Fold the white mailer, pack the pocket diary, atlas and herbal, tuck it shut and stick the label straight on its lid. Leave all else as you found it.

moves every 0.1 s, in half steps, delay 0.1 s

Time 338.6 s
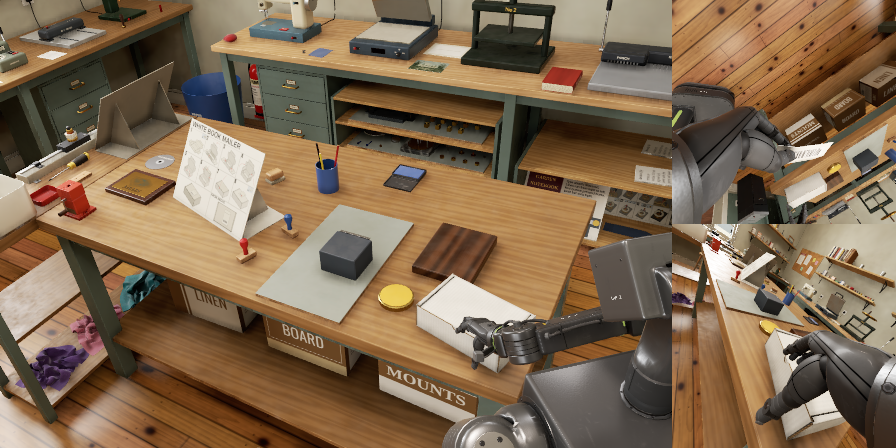C535 R550756482475594521480474594079t513494605i518585606m503585605r490585603l476585588e642709454 L430743393536500593500400500000t513464603i515457604m505462552r491464547l481465543e480710314

hold
hold
R497488505500498500500t500502500m500498500r500499500l500498501 L514496515507494496500
R493478512498496499500t500508500i500494500m500492500r500493500l500494503 L529492534516488490500
R487464522495492497500t499512500i500490500m500488500r500489500l501490504 L549490562528478480500
R483454529493490496500t499511500i500490500m500488500r500489500l500490503 L565488582538470471500
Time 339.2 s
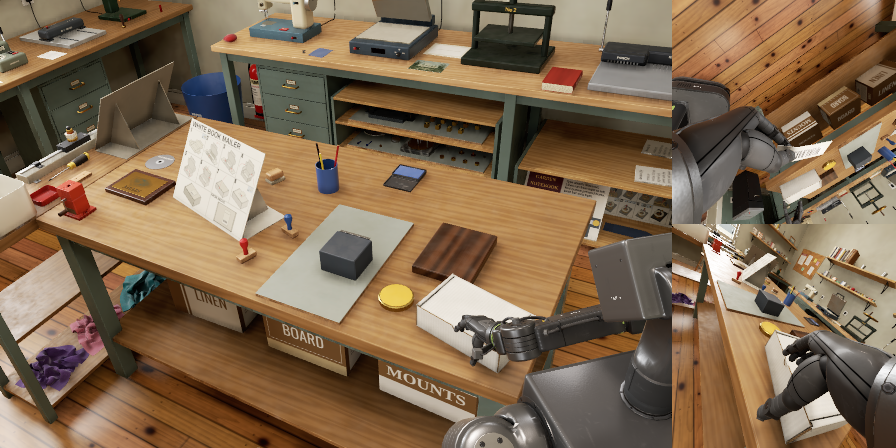C535 R549754484475595519478475594065t513501605i518579606m504578605r490579603l477579590e641707455 L433742398531492595495400493000t513464603i515457604m505462552r491464547l481465543e483713313

R479444537493486496500t500510500i500491500m500488500r500489500l500489502 L580488599544466462500
R475438538492486494500t500511500i500490500m500488500r500489500l500488500 L590490609544464455500
R473434540492486494500t500511500i500491500m500488500r500489500l500489500e476444519 L600494612543464450500
R471432541492484494500t500510500i500490500m500488500r500488500l500490500e474442517 L606500611538466447500
R472432543492484494500t500510500i500488500m500488500r500487500l500488500e473442515 L609504608533470444500
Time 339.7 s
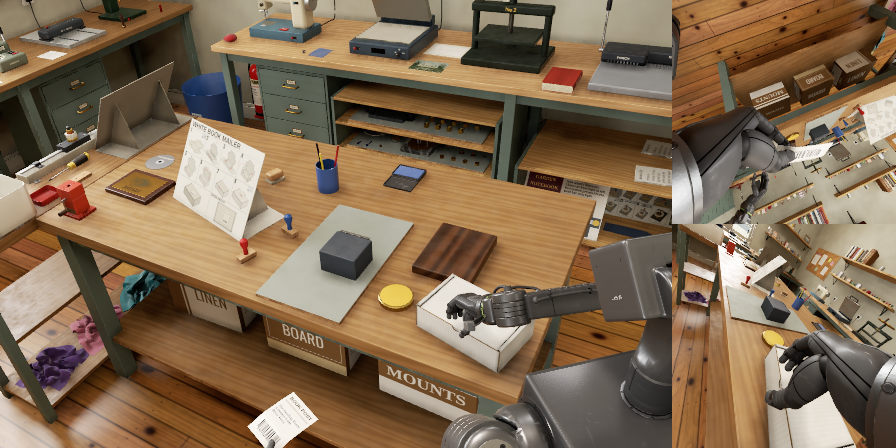C535 R544743491478597512468481593033t512517605i518565606m504559606r490562603l477561592e637698458 L449740419501461592473411463000t513464603i515457604m505462552r491464547l481465543e496729316

R472432543492484494500t500511500i500486500m500494500r500489500l500495500 L612506605526476441500
R474432542493486496500t500507500i500492500m500494500r500494499l500495500 L616510602520482441500
R474432542493486496500t500505499i500494499r500497499l500497500 L617512600513486441500
R476432542492484494500t500503499i500496499m500498499 L618516595506492443500
R478432543492482494500t501508498i500494499m500497499 L619518591500498446500
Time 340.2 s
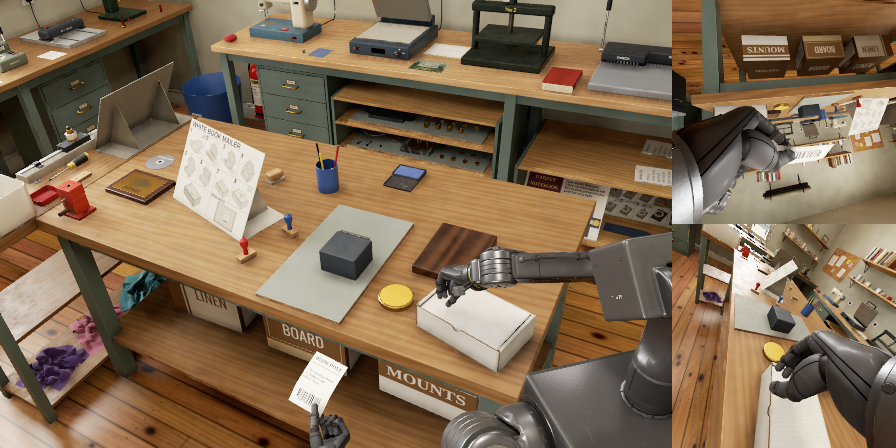C535 R538730500481598504458488590010t513527604i518551605m504550605r490551602l477552592e631688460 L470742439472455585448433447000t513464603i515457604m505462552r491464547l481465543e503738322

R491434546492478492500t500501500i500499500m500499500 L620520588495504450500
R504436548494474491500t500504499i500498499m500498500 L620520586490508455500
R523442550496468491500t499498501i500502500m500501500 L621522584485514460500t508480491i502516492
R537448548497466490500 L623524582481518468500e331432612
R551462545500464492500 L619526576475522476500e342426640
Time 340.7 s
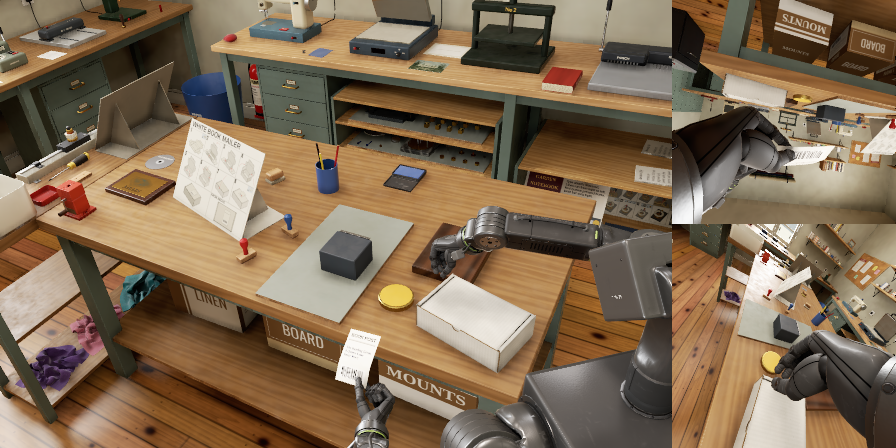C535 R539718509488599496442496581007t512530604i518549605m504549605r490551602l477552592e628681461 L493746457464469588427450453000t514464604i515457605m505462552r491464547l481465543e484734335

R563476542502464493500t500499500 L614528573469526485500
R571496533505464495500 L611528570465528495500
R575510528508468498500 L609526571464528503500
R576522521508470500500 L610522573464528513500
R575530518509472502500e557524495 L610520574463530524500
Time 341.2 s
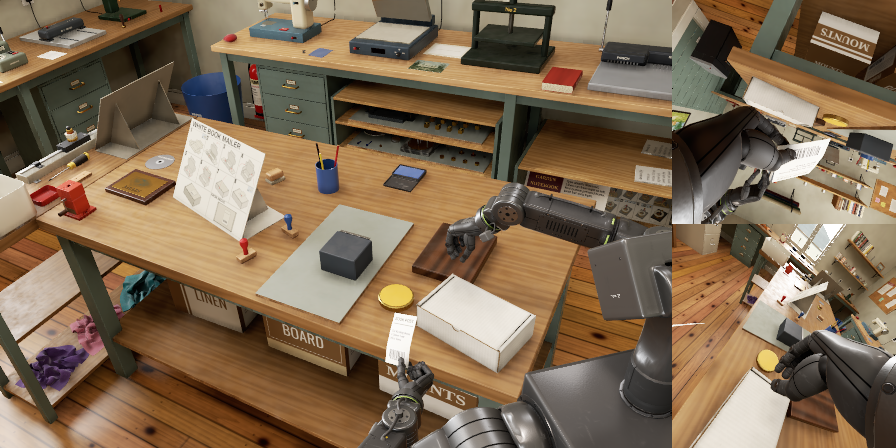C535 R552717516492600497425496566008t512529604i518550605m504550605r490551602l477552592e636683461 L517751472478489597418447476000t515464604i515457605m505462552r491464547l481465543e466724366

R571538519509472504500 L611516578464530534500
R567544520510472506500 L614510580464528543500
R562550523511474510500 L614504582466524552500t505481490i503517491
R556554525513474511500 L616498581468522558500
R552558526514476513500 L616494581472518565500
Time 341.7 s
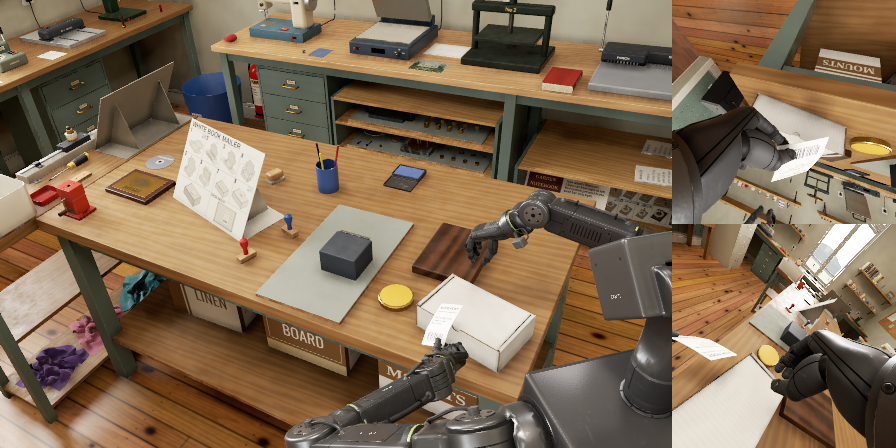C535 R565726521488599502414488550008t512529604i518550605m504550605r490551602l477552592e645690459 L540754489495508600435424503000t515464604i514457604m505462552r491464547l481465543e472715402

R548560525514476515500 L614486582475512571500
R543558524512478515500 L607482575481508571500
R536552519512480513500 L594478568485504568500
R529542515509484510500 L576478554490502556500
R521532511508488508500 L556482539493500543500
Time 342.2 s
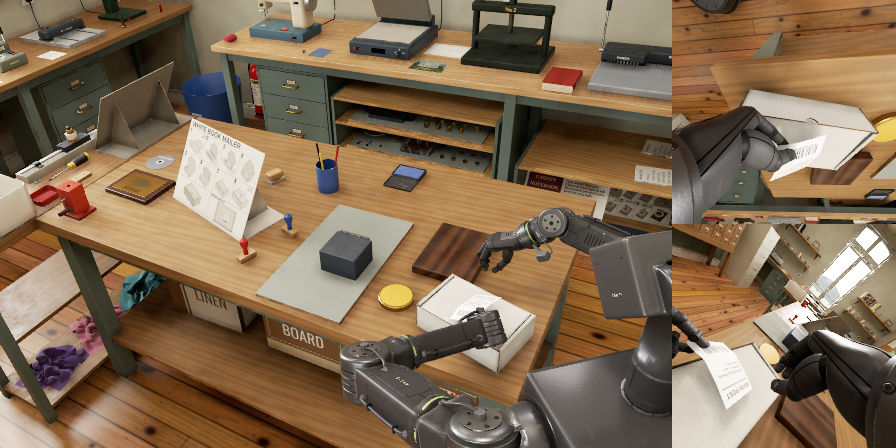C535 R573737526478597507409477535008t512529604i518550605m504550605r490551602l477552592e648699456 L560752504494518598476404516000t515464603i514457604m505462552r491464547l481465543e497705429

R512520505 L535488522
hold
L504496501499500504500t504481491
hold
R499498496
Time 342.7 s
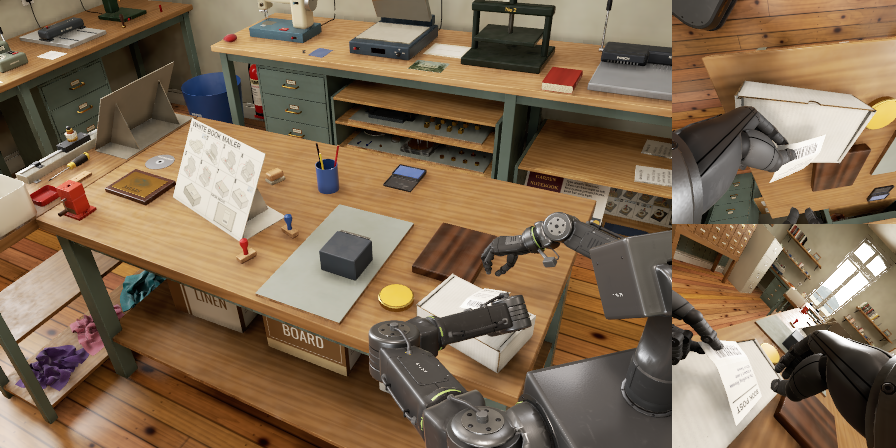C535 R574740527475596509409474532008t512529604i518550605m504550605r490551602l477552592e647702456 L564751507492519598487403518000t515464603i514457604m505462552r491464547l481465543e505703433

L499498498
hold
hold
R499496496 L497498497
L497500497
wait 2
